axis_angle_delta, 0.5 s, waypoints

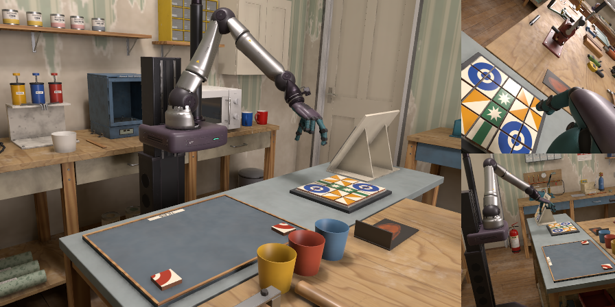R 482 256 1041, 6 -2 -100, 100 -1 6, 96, tips 15 -12 123, 24 102 126, 6 106 126, -10 41 66, -22 39 59. Base. Camera 1239 -850 1311, -71 66 -24, 68 73 3

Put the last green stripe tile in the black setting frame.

position: -3.9 -3.8 5.3; rotation: 0.37 0.93 0.01 3.3; thumb: 0.0 0.0 0.0; index: 0.0 0.4 -0.2; middle: 0.0 0.0 0.0; ring: 0.0 0.0 0.0; little: 0.0 0.0 0.0
